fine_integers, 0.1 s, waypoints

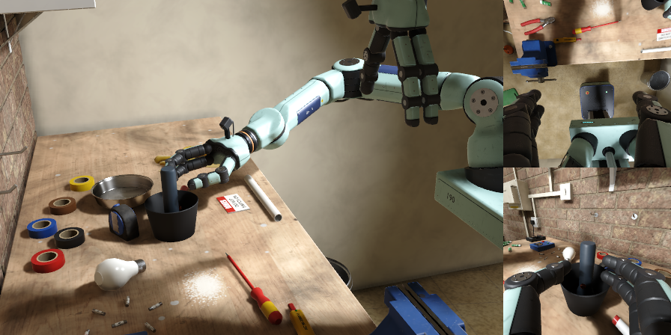R 820 -228 116, 85 51 -14, 52 -85 0, 52, tips 0 -39 176, 15 36 178, -15 36 178. L 519 115 355, 0 0 -100, 0 -100 0, 152, tips 0 92 177, 15 -91 178, -15 -91 178. Camera 961 927 610, -23 -90 -38, -97 26 -3
82016,-22816,11589,-20574,-5725,-17848,5221,0,-3884,17646,1517,3585,17812,-1517,3591,17821,51935,11534,35523,31414,-4,-9,15230,0,9206,17655,1517,-9065,17799,-1517,-9065,17799

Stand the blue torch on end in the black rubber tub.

78921,-24732,13780,-20500,-5807,-17811,7203,0,-5027,17645,1517,4671,17811,-1517,4679,17820,51931,11570,35526,31416,0,0,15230,0,9206,17655,1517,-9065,17799,-1517,-9065,17799
